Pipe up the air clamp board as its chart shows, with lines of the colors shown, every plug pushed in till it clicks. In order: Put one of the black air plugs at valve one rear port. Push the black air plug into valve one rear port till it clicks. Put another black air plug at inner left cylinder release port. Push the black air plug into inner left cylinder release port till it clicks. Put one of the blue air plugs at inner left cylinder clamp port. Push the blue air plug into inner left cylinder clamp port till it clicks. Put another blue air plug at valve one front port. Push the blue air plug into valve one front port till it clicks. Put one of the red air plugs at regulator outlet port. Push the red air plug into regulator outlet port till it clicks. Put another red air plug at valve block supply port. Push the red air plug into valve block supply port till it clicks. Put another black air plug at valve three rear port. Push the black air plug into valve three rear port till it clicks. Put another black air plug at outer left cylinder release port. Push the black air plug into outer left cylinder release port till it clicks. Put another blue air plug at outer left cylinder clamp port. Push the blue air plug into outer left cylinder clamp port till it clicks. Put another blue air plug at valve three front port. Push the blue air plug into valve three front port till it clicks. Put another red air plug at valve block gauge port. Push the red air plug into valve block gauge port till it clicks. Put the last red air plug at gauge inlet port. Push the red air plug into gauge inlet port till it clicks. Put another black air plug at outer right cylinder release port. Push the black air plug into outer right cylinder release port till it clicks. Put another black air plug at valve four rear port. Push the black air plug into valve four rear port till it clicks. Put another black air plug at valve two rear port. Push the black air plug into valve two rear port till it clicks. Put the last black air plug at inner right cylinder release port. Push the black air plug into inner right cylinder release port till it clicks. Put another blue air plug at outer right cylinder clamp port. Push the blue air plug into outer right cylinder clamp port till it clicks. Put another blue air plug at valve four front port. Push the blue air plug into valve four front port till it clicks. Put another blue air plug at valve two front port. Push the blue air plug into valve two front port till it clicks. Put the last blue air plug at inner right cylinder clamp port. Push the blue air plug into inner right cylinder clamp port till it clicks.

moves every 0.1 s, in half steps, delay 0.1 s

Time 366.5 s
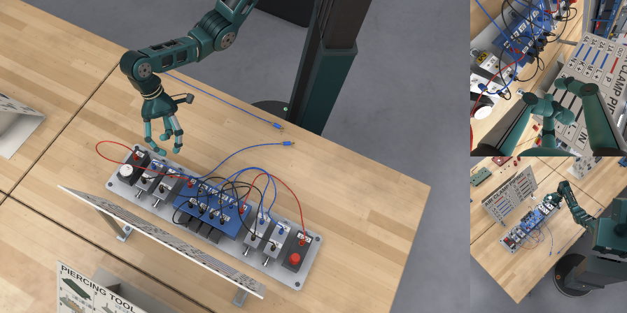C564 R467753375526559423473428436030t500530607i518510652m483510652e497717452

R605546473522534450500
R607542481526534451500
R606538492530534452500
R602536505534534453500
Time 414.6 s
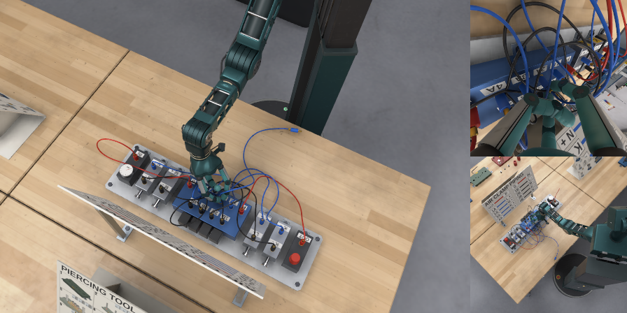C564 R496788357537572441539430440017t500529605i510506653m492505651e511731439

Rt500500501
R502518507t500500502
R502514507
R502506507
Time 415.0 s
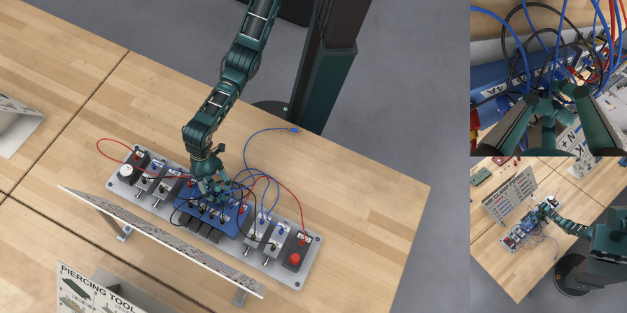C564 R496788357537572441539431439017t500529606i510506653m492505651e511731439

R502500507
R500496506
Rt500499497
Rt500500498
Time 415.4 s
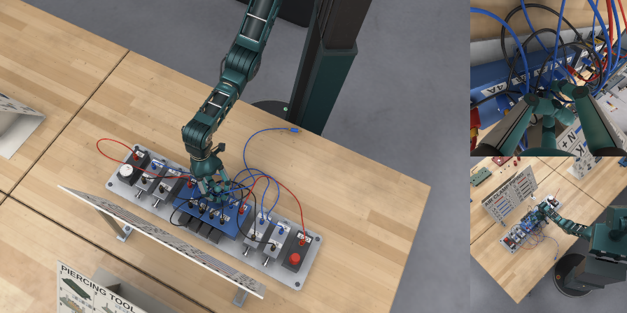C564 R496787357537573442539432438017t500529606i509505653m492505651e512731439

Rt500500499
hold
Rt500500501
Rt500500502
Ri507504500m495503499
Rm492504500
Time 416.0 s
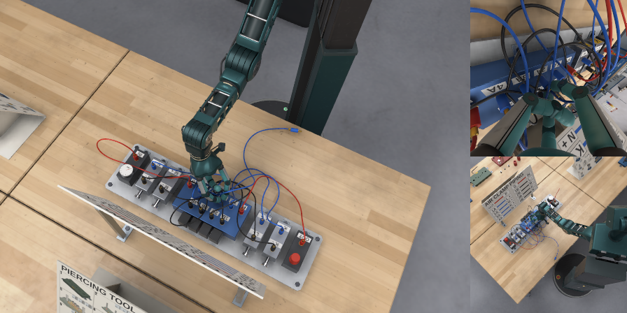C564 R496787357537573442539432438017t500529606i509505653m491505651e512731439

Rt500500497i508504499m492504499
Ri506504500m493504500
Ri503501500m497501501
hold
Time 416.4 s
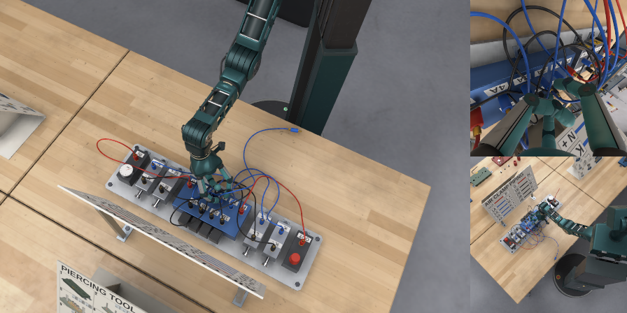C564 R496787358537573443539432438030t500529604i518510653m482510651e512732439

Rt500500501i499499500
Rm501499501
Rt500500502
Rt500500502
hold
Rt500500501
hold
R499496502
